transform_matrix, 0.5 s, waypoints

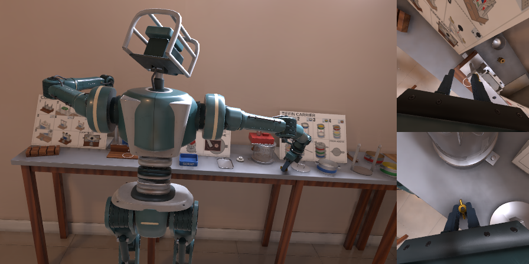R 351 -667 15, 19 23 -95, 76 -65 -1, 17. L 489 328 195, 0 0 -100, 56 -83 0, 39. Base. Camera -962 -107 690, 94 -5 -35, -2 -100 8
right matrix: 0.621 0.761 0.188 0.351 0.724 -0.648 0.235 -0.667 0.301 -0.009 -0.954 0.015; gripper: 0.017
left matrix: 0.826 0.563 -0.001 0.489 0.563 -0.826 0.004 0.328 0.002 -0.003 -1.000 0.195; gripper: 0.039
base: 0.000 0.000 0.000

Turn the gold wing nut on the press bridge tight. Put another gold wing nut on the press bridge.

right matrix: 0.621 0.761 0.188 0.352 0.724 -0.648 0.235 -0.666 0.301 -0.010 -0.954 0.015; gripper: 0.009
left matrix: 0.825 0.565 0.006 0.497 0.565 -0.825 0.006 0.300 0.008 -0.001 -1.000 0.195; gripper: 0.040
